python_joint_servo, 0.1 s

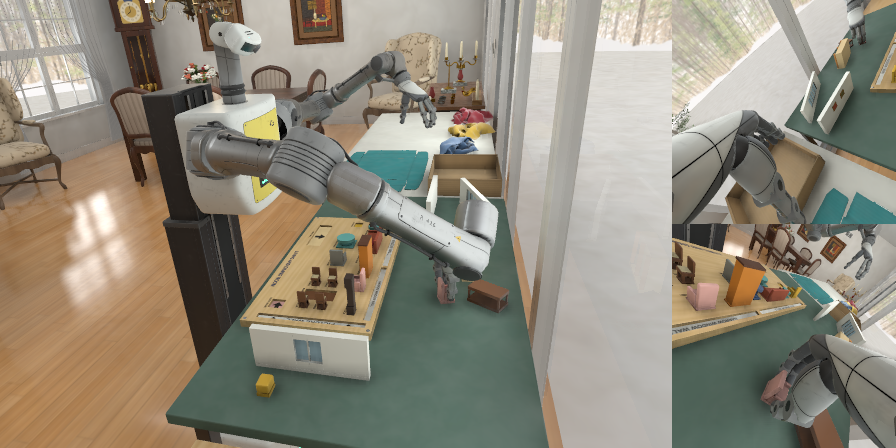R joints 87 58 -117 74 -21 59 68, 624 -232 29, 0 0 -100, -32 95 0, 28, tips 15 27 134, 26 71 135, 7 72 135, -11 44 71. L joints -6 81 34 115 99 -83 -8, 473 541 235, 0 0 -100, -87 50 0, 104, tips 9 10 133, 25 -112 135, 7 -113 135, -11 -113 131. Torso joints 638. Base. Camera 645 -1125 596, -26 87 -41, 96 25 -8
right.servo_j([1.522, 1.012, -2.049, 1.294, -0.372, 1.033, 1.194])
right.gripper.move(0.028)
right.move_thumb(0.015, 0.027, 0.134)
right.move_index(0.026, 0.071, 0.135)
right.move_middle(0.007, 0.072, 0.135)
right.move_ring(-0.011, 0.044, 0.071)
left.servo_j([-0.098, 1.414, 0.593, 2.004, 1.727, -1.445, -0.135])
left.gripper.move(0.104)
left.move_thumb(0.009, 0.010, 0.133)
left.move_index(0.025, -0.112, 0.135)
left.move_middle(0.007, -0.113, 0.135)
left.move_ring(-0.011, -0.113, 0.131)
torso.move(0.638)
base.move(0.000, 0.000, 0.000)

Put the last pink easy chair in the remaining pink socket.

right.servo_j([1.524, 1.014, -2.049, 1.295, -0.372, 1.034, 1.196])
right.gripper.move(0.012)
right.move_thumb(0.018, 0.055, 0.125)
right.move_index(0.024, 0.058, 0.131)
right.move_middle(0.006, 0.060, 0.130)
right.move_ring(-0.011, 0.044, 0.068)
